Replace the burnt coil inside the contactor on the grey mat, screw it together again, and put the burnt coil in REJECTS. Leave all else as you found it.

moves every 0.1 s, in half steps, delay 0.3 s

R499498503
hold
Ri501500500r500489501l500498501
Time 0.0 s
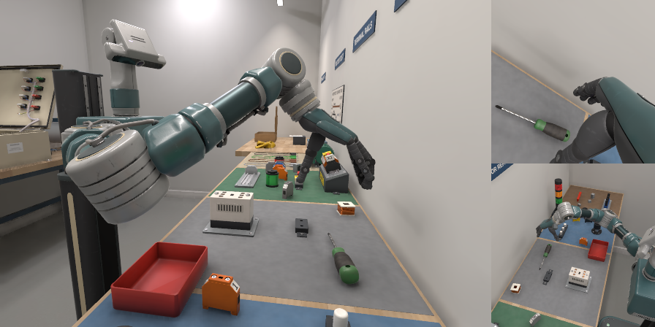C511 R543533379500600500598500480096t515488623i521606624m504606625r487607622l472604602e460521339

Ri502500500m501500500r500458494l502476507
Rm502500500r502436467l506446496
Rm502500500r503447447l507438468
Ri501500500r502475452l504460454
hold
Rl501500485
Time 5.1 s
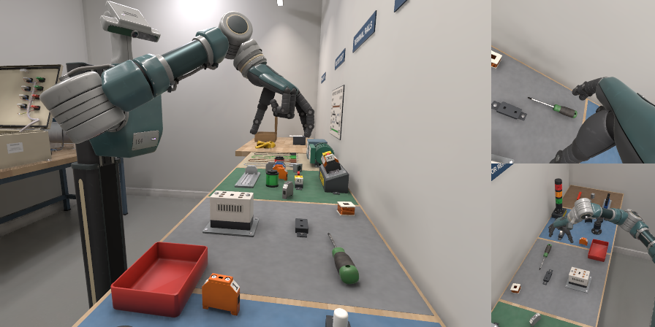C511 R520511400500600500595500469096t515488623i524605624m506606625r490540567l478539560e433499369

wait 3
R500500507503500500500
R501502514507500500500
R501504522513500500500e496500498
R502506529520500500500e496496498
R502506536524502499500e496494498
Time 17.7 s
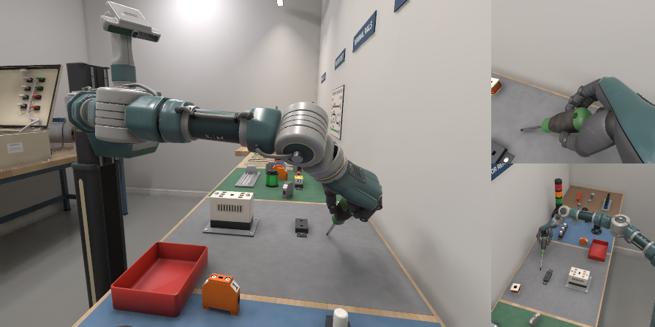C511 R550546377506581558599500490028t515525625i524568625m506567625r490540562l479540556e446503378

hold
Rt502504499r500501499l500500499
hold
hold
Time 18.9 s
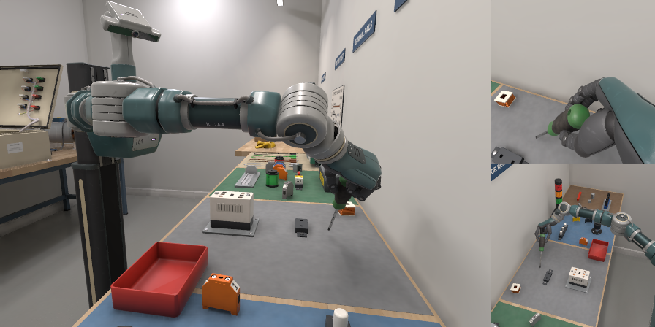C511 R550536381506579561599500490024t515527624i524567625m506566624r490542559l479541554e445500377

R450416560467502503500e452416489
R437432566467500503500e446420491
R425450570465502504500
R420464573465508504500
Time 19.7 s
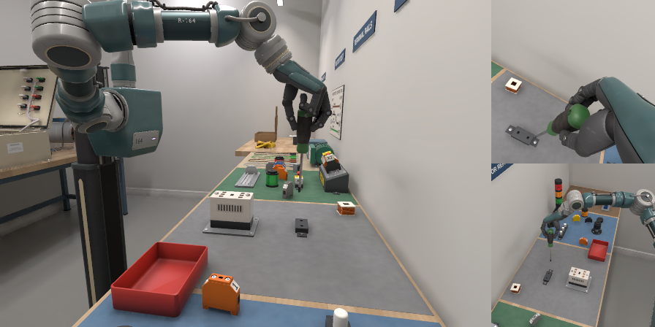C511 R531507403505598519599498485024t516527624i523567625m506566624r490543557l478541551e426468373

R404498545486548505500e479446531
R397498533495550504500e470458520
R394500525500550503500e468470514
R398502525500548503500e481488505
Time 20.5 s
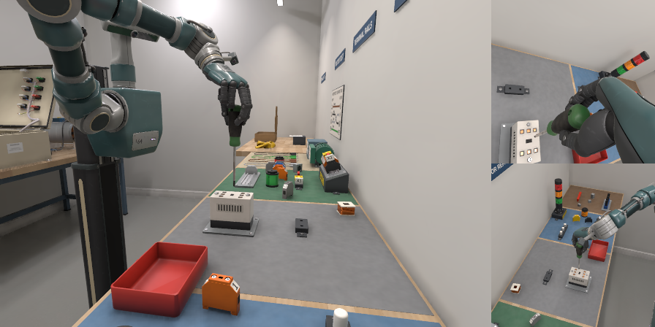C511 R492506421502600496571496429024t516527624i523567625m506566625r490543557l478541551e414446383

R483512508
R494506505
R498500504500500503500
hold
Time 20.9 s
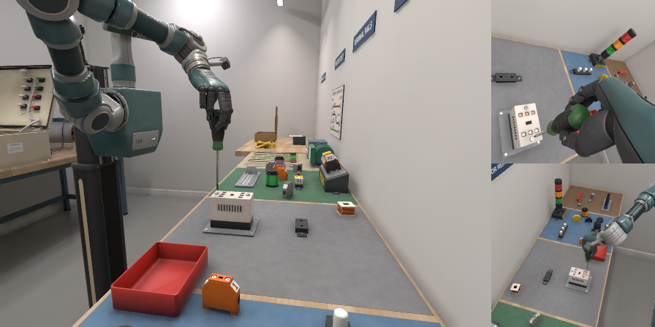C511 R483509423501600497562497421024t516527624i523567625m506566625r490543556l478542551e413445383

hold
R500498503
R500498503502500499500
hold
R500504503500498497500
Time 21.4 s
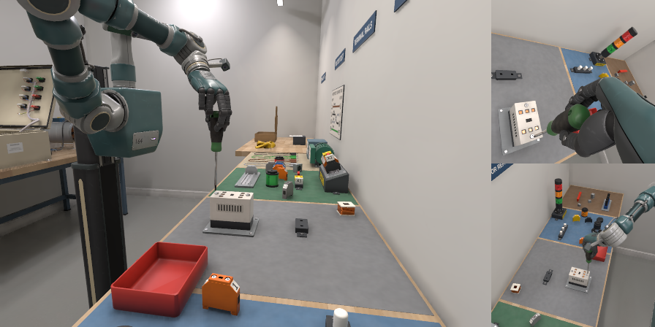C511 R482510423500600497562498421024t516527624i523567625m506566625r490543556l478542551e413445383

R500510503
R497510502
R497506502
R500504503
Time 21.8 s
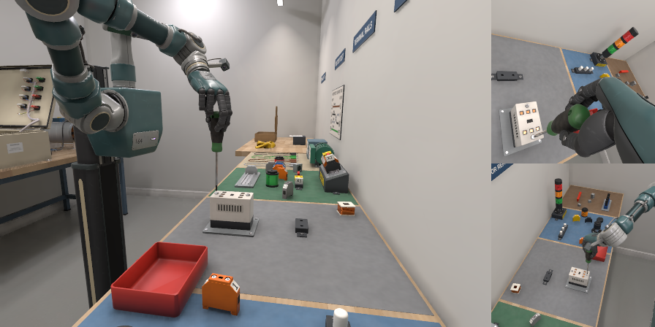C511 R483510423501600497562497422024t516527624i523567625m506566625r490543556l478542551e413446383

R500504503
hold
hold
R498504501501456502500
R497504502501412502500e433572428
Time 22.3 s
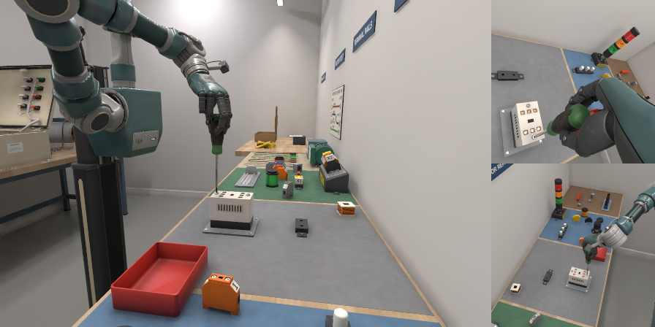C511 R483511423502600497562497422024t516527624i523567625m506566625r490543556l478542551e413446382

R494504499502390499500
R496504501502390499500e425598431
R500504503500394500500t501524492m499491497
R501504504500398500500
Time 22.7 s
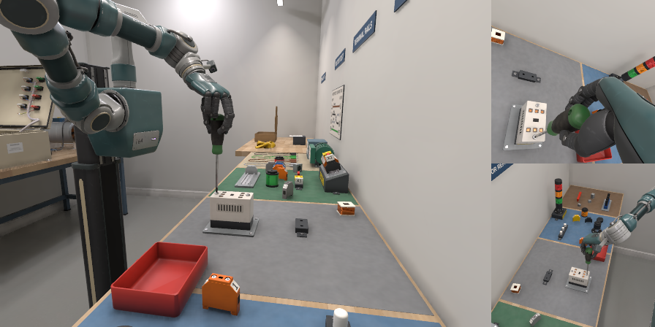C511 R483511423502600499587498451024t516527624i523567625m506566624r490543556l478542551e407453375

R500504503500400500500
R498502501502400499500e501574474
R498502501503398500500e527574479
R500504500503392500500e547558489
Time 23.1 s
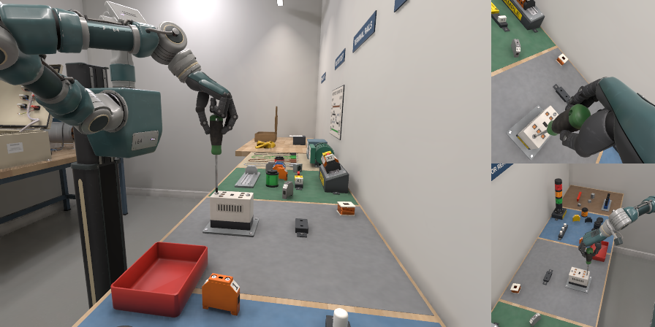C511 R483512423502600500597498522024t515527624i523567625m505566625r490543556l478542551e396470365

R498504501503386500500
R498502504502384499500
R498500504502396499500
R500494503501432502500
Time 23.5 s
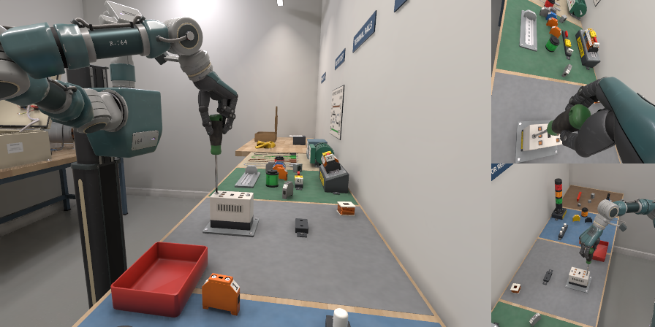C511 R483512422502600502566498575024t515527624i523567625m505566625r490543556l478542551e401483361

R498486504501468502500
R495482504500488500500
R497484502
R500490503
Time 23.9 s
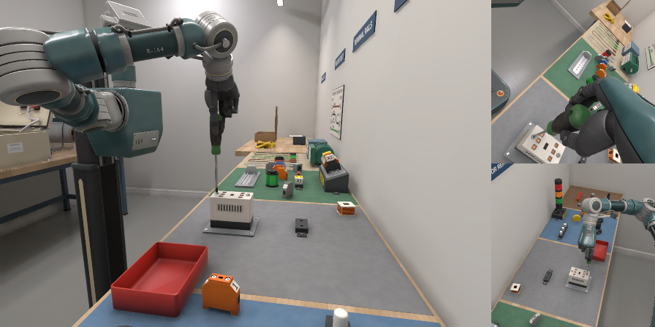C511 R483511423500600503502497600024t515527624i523567625m505566625r490543556l478542551e415485363

hold
hold
hold
R497502502498540501500e462498489
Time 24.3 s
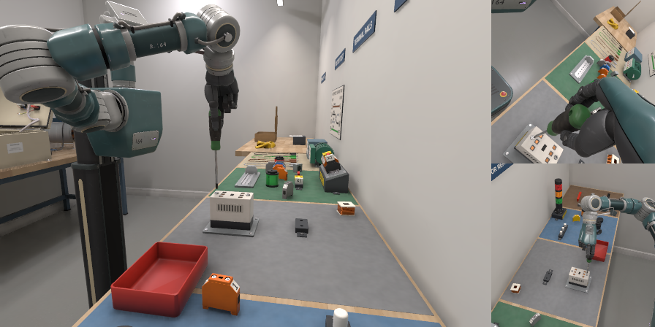C511 R483509423500600503499497600024t514527624i523567625m505566625r490543556l478542551e417484364

R497504502498582501500
R494500502499604498500
R495498504499606498500e425498487
R499498506499604498500
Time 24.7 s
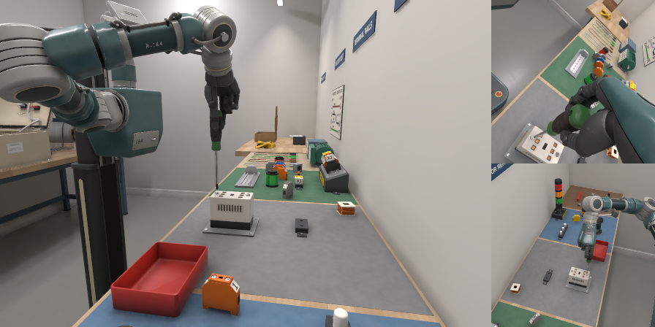C511 R483509423500600502516498599024t514527624i523567625m505566625r490543556l478542551e415483364

R499500506499602498500
R499500506499602498500e477476503
R500498503500602500500
R500496503500604500500i499485495
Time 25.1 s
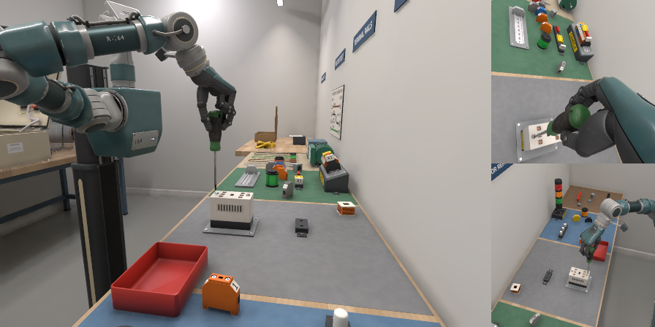C511 R482509423502600501579498562024t514527624i523567625m505566625r490543556l478542551e400482361

R500498503500606500500e542440526
R501498504499608498500
R500498503497608500500
R500498503497608500500e579424561
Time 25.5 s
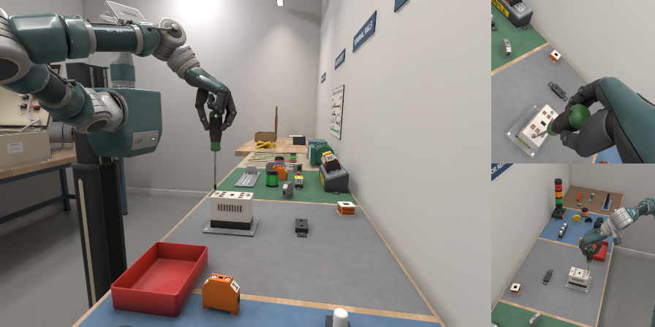C511 R482509423502600500600498494024t514527624i524567625m505566625r490543556l478542551e400476363

R500498503498608501500
R498498504498606501500e561414587
R498500504500606503500t504524492m500491497e543402603
R497496502498608501500e536414603
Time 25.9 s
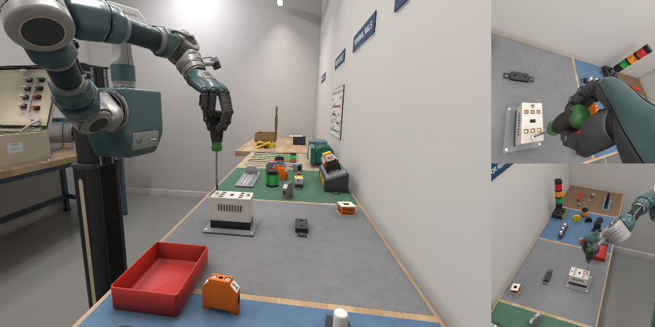C511 R483509423502600498568497427024t514527624i524567625m506566625r490543556l478542551e414461373

R498496504497606500500
R500498503499572498500
R500500500500532500500
Re501496504
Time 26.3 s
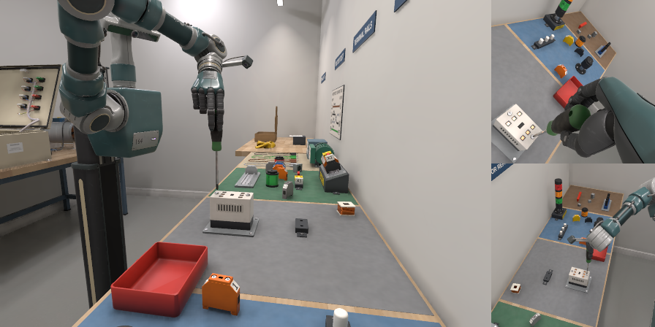C511 R482509423500600497499497400024t514527624i524567625m506566625r490543556l478542551e425443392

hold
hold
hold
Rt505524492
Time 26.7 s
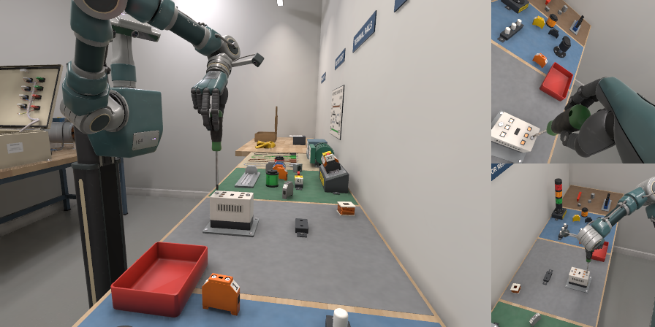C511 R482509422499600497476497403024t514527624i524567625m506566625r490543556l478542551e429441397

hold
R500500503
hold
hold
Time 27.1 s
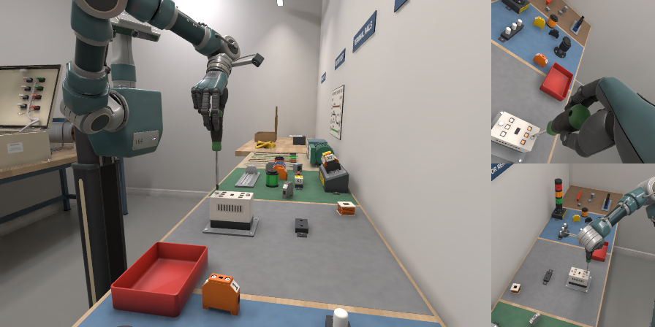C511 R483509423499600497476497403024t515527624i524567625m506566625r490543556l478542551e429440398

hold
R500502503500500503500
R500506503502500506500
R500510503
R500512503501492502500
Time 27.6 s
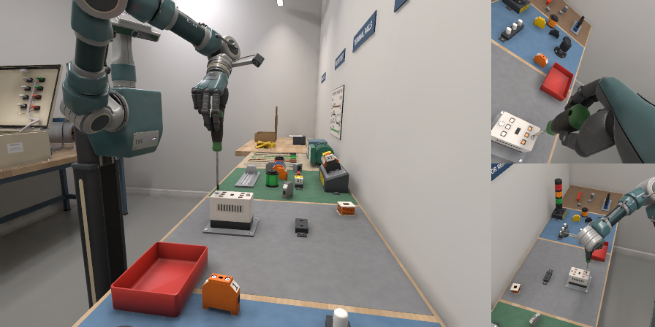C511 R483509423499600497477497403024t516527624i524567625m506566625r490543556l478542551e429440398

R498510504500454500500
R498504504500412500500
R494502502500388500500e436524433
R496504501500382500500
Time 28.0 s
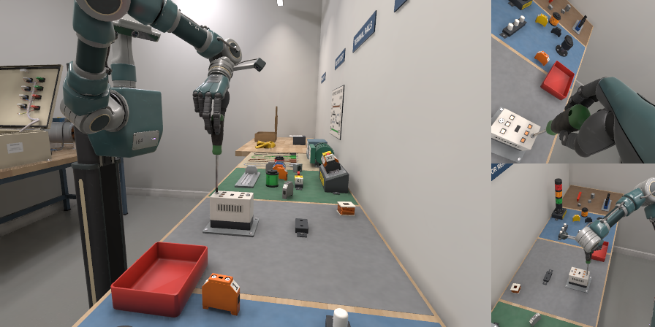C511 R483512423496600498481498402024t516527624i524567625m506566625r490543556l478542551e430441397

R497504502500380500500e418556412
R500504503502380499500
R498504504502382499500
R497504502500386500500e417596427
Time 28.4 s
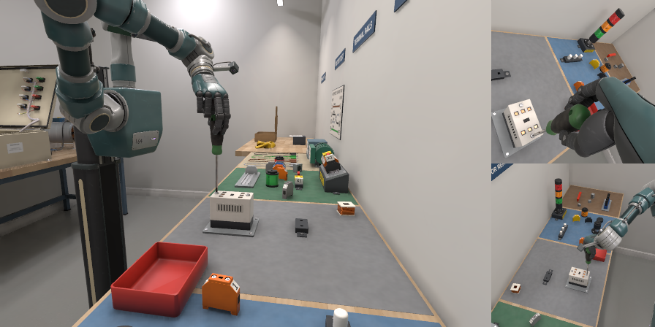C511 R483512423499600496555498417024t516527624i524567625m506565625r490543556l478542551e419446385

R497504502500392500500
R498504504500396500500t502524492i497484495m500492498
R497504502502400499500e461566472
R498504501502402499500
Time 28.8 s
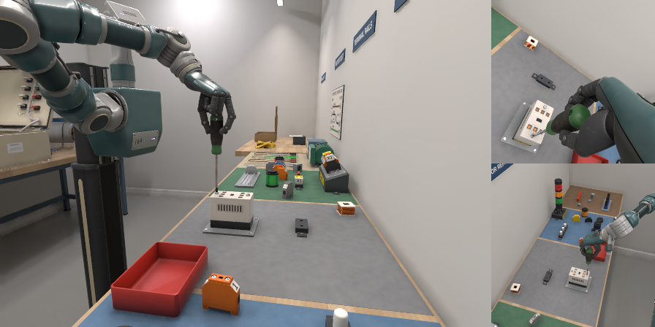C511 R483511423502600497599498483024t516527624i524567625m506565625r490543556l478542551e403462369

R498504501503404500500e509560483
R498504501501398502500e536566485
R500504500501390502500
R498504501503384500500
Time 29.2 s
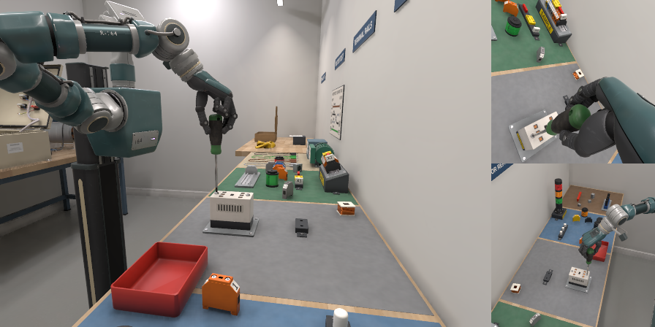C511 R483511423504600498586497551024t516527624i524567625m506566625r490543556l478542551e396475363

R500502503503386500500
R498494504502422499500
R498484504500472500500
R494482502498536501500
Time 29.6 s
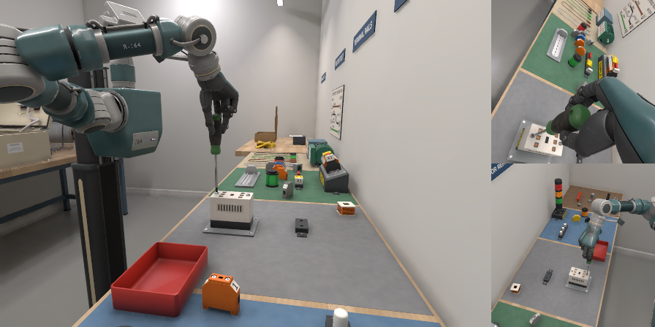C511 R483511423504600502527497596024t516527624i524567625m506566625r490543556l478542551e406484362

R494488502498584501500e435492487
R497496502500608500500e422492486
R499496506499610498500
R502498506499606498500
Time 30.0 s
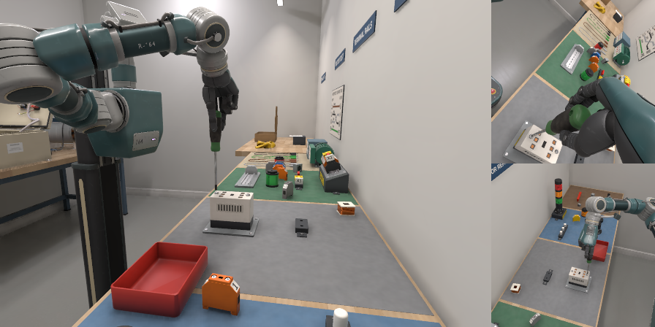C511 R483509423503600501522498597024t515527624i524567625m506566625r490543556l478542551e412484363

R501498504499604498500
R500498503502604499500e492466509
R500498503502604499500
R501498504499604498500
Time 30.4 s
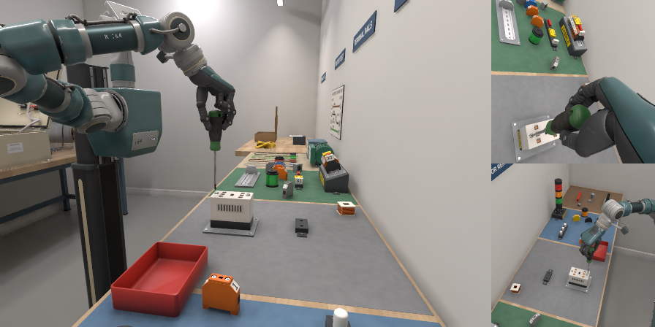C511 R483509423503600498583498555024t515527624i524567625m506566625r490543556l478542551e399481361

R501500504498610501500e561428537
R501498504498616501500
R501498504498618501500e579406571
R500498503497618500500e580412582
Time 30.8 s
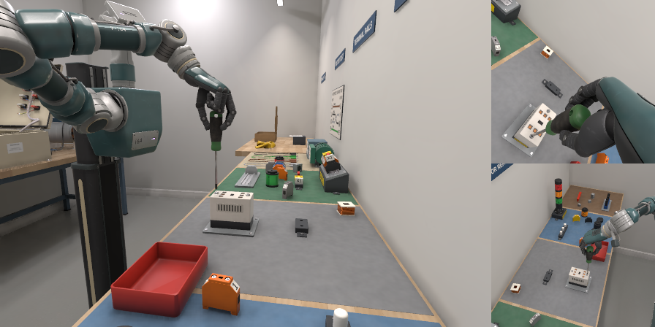C511 R483509423502600497599497485024t515527624i524567625m506566625r490543556l478542551e402473364

R498498501497620500500e567410595
R498498501498620501500e555412606
R498496501498620501500e551432600
R500496503498608501500e545458579
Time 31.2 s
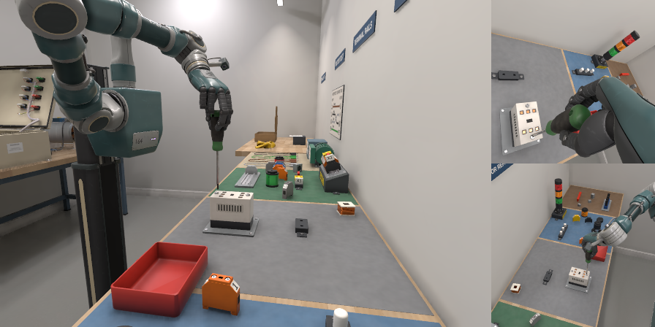C511 R483509423500600497556497417024t515527624i524567625m506566625r489543556l478542551e418455378

R500500503498566501500
R498498501500524500500
R496498501500504500500
R497498502
